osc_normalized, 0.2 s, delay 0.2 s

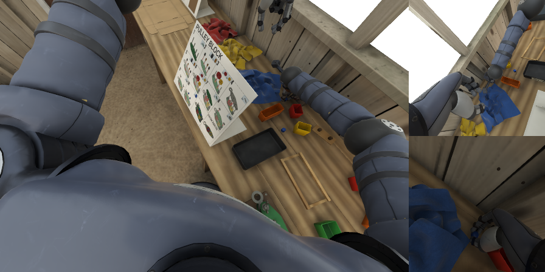R 695 -201 866, 0 0 -100, 71 -71 0, 9, tips 15 34 124, 24 56 126, 6 59 125, -10 40 63, -21 39 57. L 651 0 1183, 0 0 -100, -23 97 0, 24, tips 15 -27 124, 24 -66 125, 6 -66 125, -10 -40 66, -21 -39 60. Base. Head 20 66. Camera 107 20 1479, 38 14 -91, 33 -94 0

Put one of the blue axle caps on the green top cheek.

[-0.115, 0.037, 0.160, 0.000, -0.001, 0.106, 1.00, 0.000, 0.000, 0.000, 0.000, 0.000, 0.000, 0.000, 0.000, 0.000, 0.001, -0.001, -0.016, -0.005, -0.002, -0.007, 0.000, 0.000, 0.000, 0.000, 0.000, 0.000, 0.49, 0.000, 0.000, 0.000, 0.000, 0.000, 0.000, 0.000, 0.000, 0.000, 0.000, 0.000, 0.000, 0.000, 0.000, 0.000, 0.000, 0.000, 0.000, 0.000, 0.000]
